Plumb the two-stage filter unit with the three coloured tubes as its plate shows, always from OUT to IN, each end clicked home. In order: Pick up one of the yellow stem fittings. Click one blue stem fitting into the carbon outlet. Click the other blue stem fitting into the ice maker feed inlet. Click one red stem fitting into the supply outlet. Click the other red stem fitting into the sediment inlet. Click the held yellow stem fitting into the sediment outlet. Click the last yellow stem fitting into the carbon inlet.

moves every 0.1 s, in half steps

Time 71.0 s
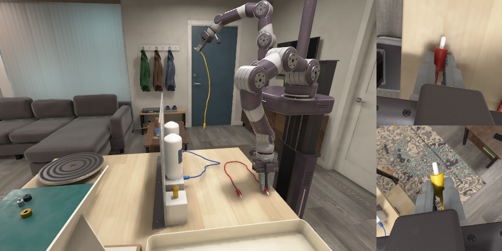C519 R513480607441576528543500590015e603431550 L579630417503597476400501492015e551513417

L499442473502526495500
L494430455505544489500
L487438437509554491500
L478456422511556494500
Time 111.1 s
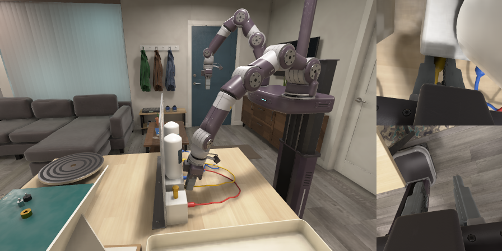C519 R530544580500600500497500600038e575438561 L495622409476597509488488599016e550514424

L500496500
L504496502
hold
L505496502
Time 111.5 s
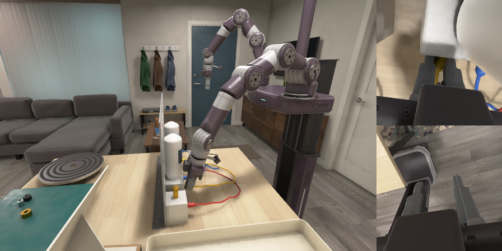C519 R529544580500600500497500600038e576438561 L495622409475597509488488599016e550513424

hold
hold
L505496502500500500540
L505496502500500500540
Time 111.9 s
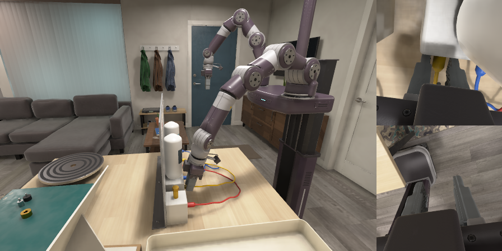C519 R530544580500600500497500600038e576438561 L496622409476597509488488599039e550513424

L504496500502500501534
hold
L503498499500500500500
L511488500
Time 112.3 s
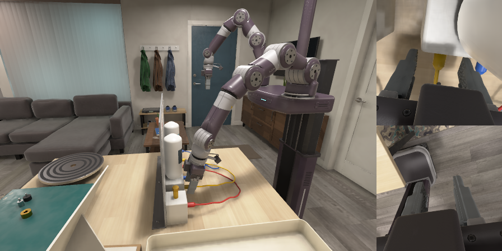C519 R530544580500600500497500600038e576438561 L496621409475596509488488598058e551513424

L522474501
L540452498496500500500
L559438500491500500500
L570432505489500500500
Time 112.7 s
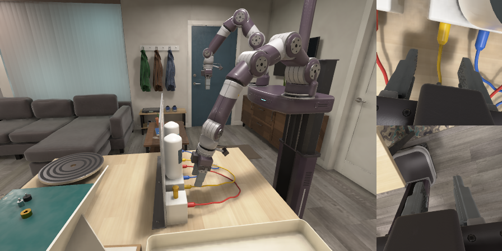C519 R530544580500600500497500600038e576438561 L505611409475597505488492599058e554501424

L575436508490500498500
L575442510490502498500
L572450511490500498500
L556464508
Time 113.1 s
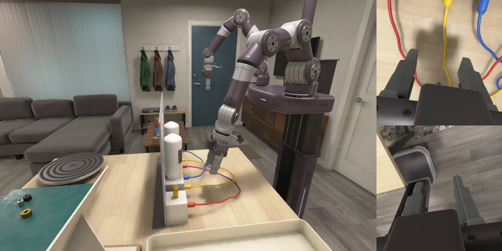C519 R530544580500600500497500600038e576438561 L520600411475597498487499599058e563484427

L537478506
L521490503
hold
hold
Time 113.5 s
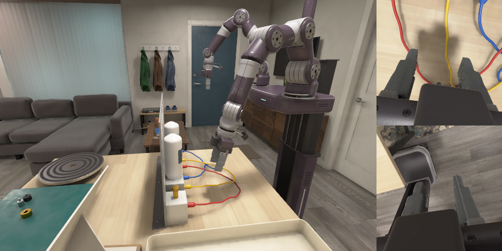C519 R530544580500600500497500600038e575438561 L523598411476597498487499599058e566481428

hold
hold
hold
hold
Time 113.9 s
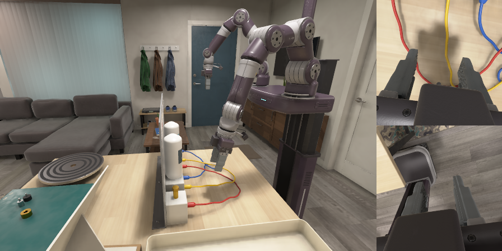C519 R530544580500600500497500600038e576438561 L523598411476597498487499599058e566481428

hold
hold
hold
hold
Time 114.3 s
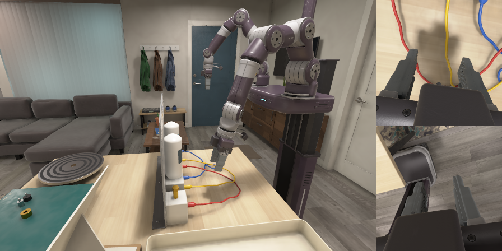C519 R530544580500600500497500600038e576438561 L523598411476597498487499599058e565481428

hold
hold
hold
hold
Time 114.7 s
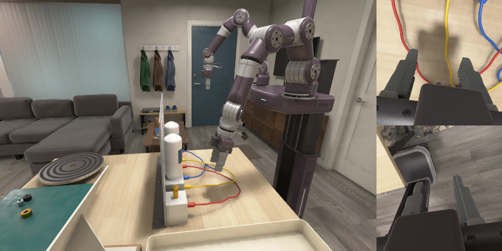C519 R530544580500600500497500600038e576438561 L523598411476597498487499599058e566481428

done
